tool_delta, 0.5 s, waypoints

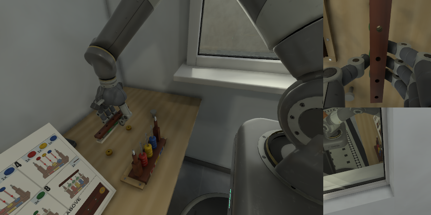R -211 402 475, -6 100 3, -92 -7 37, 19, tips 0 -23 175, 30 19 178, 0 20 178, -30 20 178. Base. Camera 511, -3 59 81, 100 5 0

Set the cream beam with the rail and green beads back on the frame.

R514456425501500500485t500509497i500495498m500494498r500495499 B500500500
